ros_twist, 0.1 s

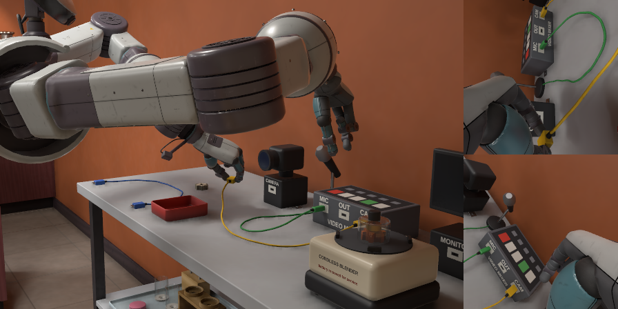R 690 -391 248, 7 -19 -98, 95 33 1, 30, tips 21 23 153, 22 93 154, 9 54 93. L 681 24 96, 54 36 -76, -60 80 -5, 6, tips 20 -39 153, 25 -75 154, 9 -56 79. Base. Camera -203 -1278 462, 55 81 -19, 83 -56 0

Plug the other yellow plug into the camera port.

right_twist: {linear: {x: 0.000, y: 0.000, z: 0.000}, angular: {x: 0.00, y: 0.00, z: 0.00}}
right_gripper: {position: 0.030}
right_thumb: {thumb_x: 0.000, thumb_y: 0.000, thumb_z: 0.000}
right_index: {index_x: 0.000, index_y: 0.000, index_z: 0.000}
right_middle: {middle_x: 0.000, middle_y: 0.000, middle_z: 0.000}
left_twist: {linear: {x: 0.075, y: -0.135, z: 0.036}, angular: {x: 0.01, y: -0.02, z: -1.17}}
left_gripper: {position: 0.000}
left_thumb: {thumb_x: 0.000, thumb_y: 0.000, thumb_z: 0.000}
left_index: {index_x: 0.000, index_y: 0.000, index_z: 0.000}
left_middle: {middle_x: 0.000, middle_y: 0.000, middle_z: 0.000}
cmd_vel: {linear: {x: 0.000, y: 0.000}, angular: {z: 0.00}}
